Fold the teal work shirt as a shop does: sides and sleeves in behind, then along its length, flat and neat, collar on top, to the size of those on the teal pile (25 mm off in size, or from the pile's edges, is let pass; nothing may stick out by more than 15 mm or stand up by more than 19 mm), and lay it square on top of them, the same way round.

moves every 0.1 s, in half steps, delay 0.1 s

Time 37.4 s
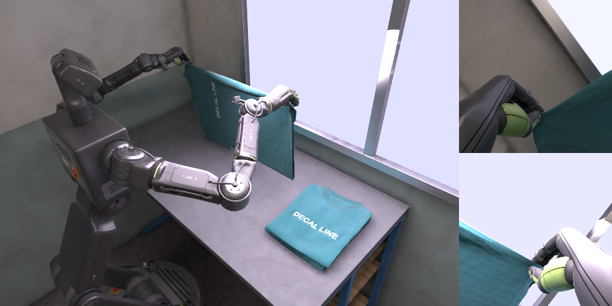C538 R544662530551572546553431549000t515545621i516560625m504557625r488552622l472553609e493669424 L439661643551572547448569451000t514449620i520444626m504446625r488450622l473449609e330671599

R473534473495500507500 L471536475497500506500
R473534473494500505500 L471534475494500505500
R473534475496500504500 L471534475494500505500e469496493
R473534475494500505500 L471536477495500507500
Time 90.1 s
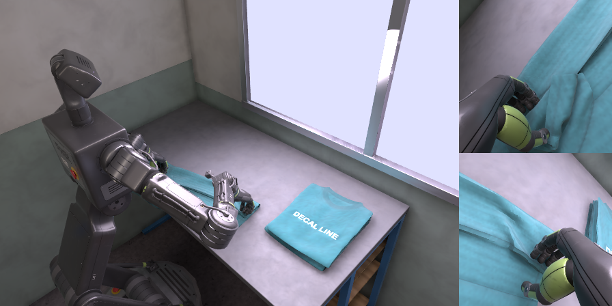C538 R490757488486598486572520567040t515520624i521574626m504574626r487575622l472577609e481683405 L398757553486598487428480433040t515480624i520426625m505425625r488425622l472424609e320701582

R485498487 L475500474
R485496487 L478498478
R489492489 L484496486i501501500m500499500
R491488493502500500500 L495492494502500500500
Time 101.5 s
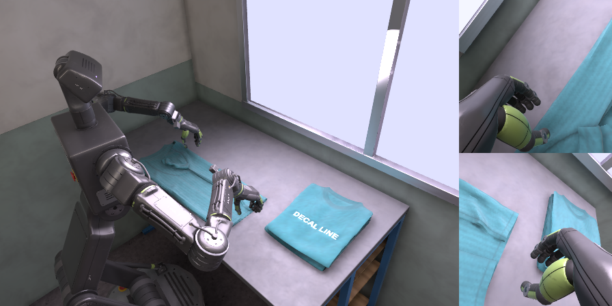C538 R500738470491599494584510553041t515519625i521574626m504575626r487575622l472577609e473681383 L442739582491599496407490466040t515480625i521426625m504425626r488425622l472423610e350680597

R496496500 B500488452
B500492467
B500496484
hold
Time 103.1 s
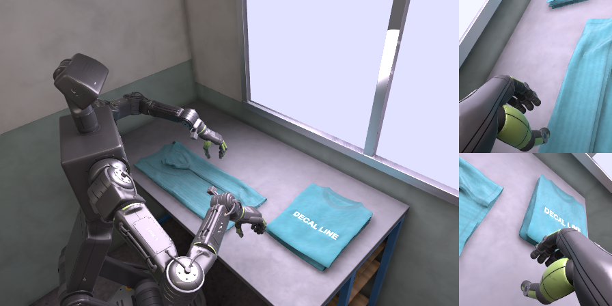C538 R500738448494600496580507559038t515520625i521573626m504574626r487574622l473576609e461679363 L468739559493600499401493492038t515479625i521427625m504427626r488426622l472424610e379683593

R489500511504466496500 L531496465499518494500
R487500511504468498500t500502500m500499500l500499500 L531498465500516496500i500501500l500501500
R487500511502468498500t500501500 L531498465500516496500
R489500513502468498500i500499500r500499500 L529498465500518496500t500498500m500501500r500501500
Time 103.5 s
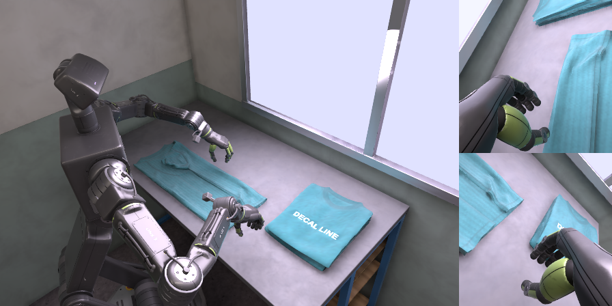C538 R498739451498600497563503578037t515521625i521573626m504573625r487573622l472575609e460678362 L475738551496600500400496506037t515479625i521427625m504427626r488427622l472424610e386686590

R487500513504466498500 L529498465500518496500t500499500
R485502514504466500500 L529498465500518496500t500498500l500501500
R487502513502468500500 L531496465500518496500t499500500e537500486
R487502515502468498500 L531496465500516498500e539498484
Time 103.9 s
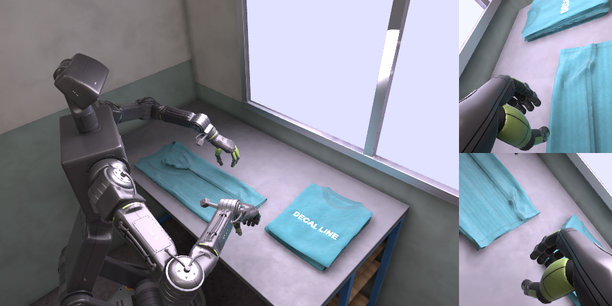C538 R496740454499600499541501591035t515522625i520572625m504572625r487572622l472575609e461677362 L482738543499600501402499519035t515478625i521428625m504428625r488428622l472425610e393687587

R486504516502466498500 L531498465500516498500e538500482
R486502516500466500500m500499500l500499500 L530498463500518498500i500501500m500501500
R486502516500468500500 L531498465500518498500
R486504516500468500500 L529500465500518500500
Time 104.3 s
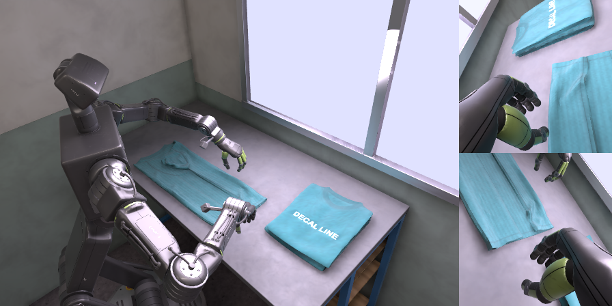C538 R493741457500600500517500599035t515522625i520572625m504572625r487572622l472574609e463678365 L489738535500600501405500532034t515478625i521428625m504428625r488428622l472426610e401687583

R484504516500466500500 L529502465500518500500
R484506518500466500500t500501500i501499500r500499500 L531502465500516498500t500499500r500501500l500501500
R482508520500468498500 L530506463500516498500
R482508520500468498500i500499500 L530510463500518500500
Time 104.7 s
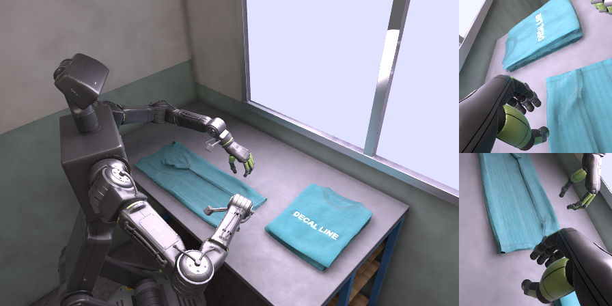C538 R491742460500600501494499600035t515522625i521572625m504571625r487572622l472574609e466681369 L495739528500600501410500544034t515478625i521429625m504429625r488428622l472426610e410688577

R480508520498466500500 L529512465500518500500
R480510520498466500500m500499500 L529512465500518500500i500501500
R480510520500468500500 L530514463498518498500
R480510522500468500500 L530516461498518498500
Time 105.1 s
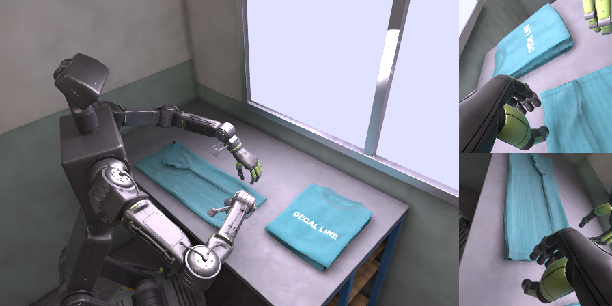C538 R487745465500600500466500594033t515523625i521571625m504571625r487571622l472574609e469685375 L503742519499600501418499557033t515477625i521429625m504429625r488429622l472427610e418689570

R478512522500468498500e520510540 L528518463500516500500
R478512522500468498500 L529516465502516500500
R482510520500472500500 L525514467500516498500
R484508518500476500500 L519512474500512498500
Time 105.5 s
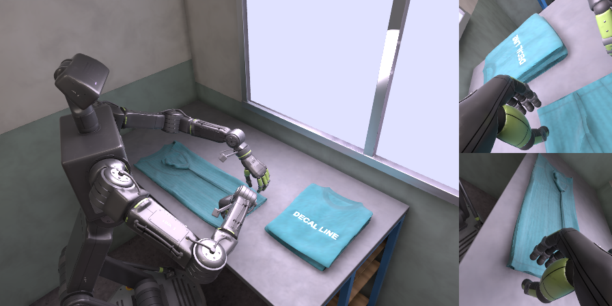C538 R483748470500600500444500583033t515523625i521571625m504570625r487571622l472574609e473687383 L510747510499600501426499567033t515477625i521430625m504429625r488429622l472427610e426690559

R487506513500482500500 L514510480500508498500
R489504509500488500500 L509504487500506498500
R493500507 L503500494500504500500
hold
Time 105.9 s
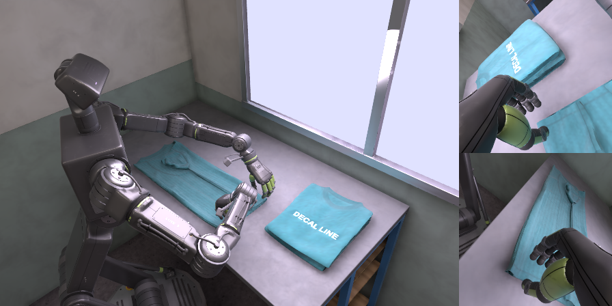C538 R480750473500600501433500574033t515523625i521571625m504570625r487571622l472574609e474689388 L514750505500600500431500573033t515477625i521430625m504429625r488429622l472427610e430690552

hold
L496498502
R498498500
hold
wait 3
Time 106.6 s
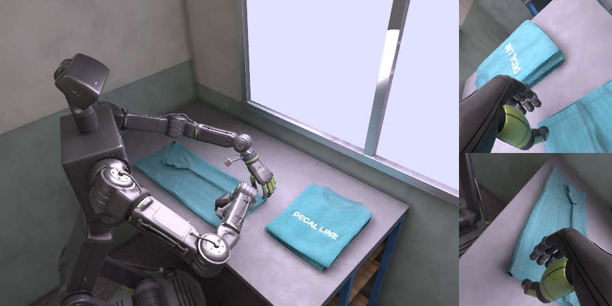C538 R480750473500600501432500574033t515523625i521571625m504570625r487571622l472574609e475689388 L515750505500600500432500573033t515477625i521430625m504429625r488429622l472427610e431690551

R498502500502500502500 L494500503502500500500
R496506500504500504500m500501500 L494504503502500502500i500499500
R496510498507500505500 L496510502505500506500
R498514498507500507500t500499500i500501500r500501500 L496514500507500505500t500501500
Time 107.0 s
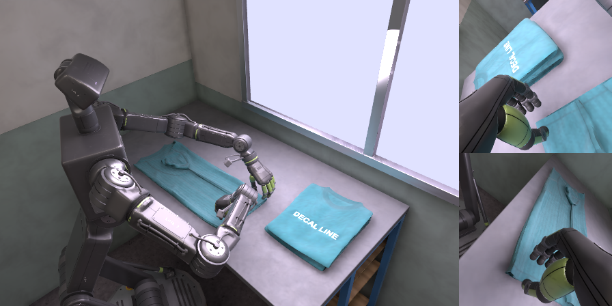C538 R480751473498600503432497574033t515523625i521571625m504571625r487571622l472574609e474690388 L514751506499600502432498573033t515477625i521429625m504429625r488429622l472427610e431690551

R498518500507500507500 L496516500504500504500
R496520502506498503500 L494520503502500504500e507498487
R494524503 L494524505502500502500
R494522503500500500500 L496522502
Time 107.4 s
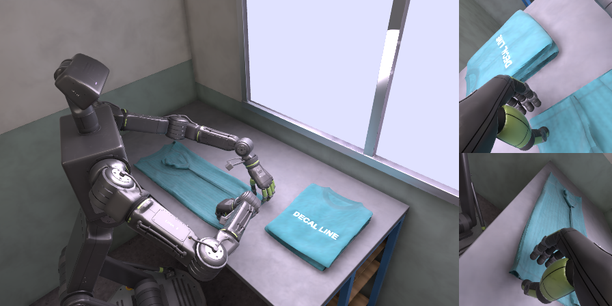C538 R479755473494600508432490573035t515522625i521571625m504571625r487572622l472574609e472693388 L514756506495600505432493573034t515478625i521429625m504429625r488429622l472427610e432690548

R496520500 L496520500
R498516500 L496514500
R498512500 L496510500
R498508500500500500500 L498506502
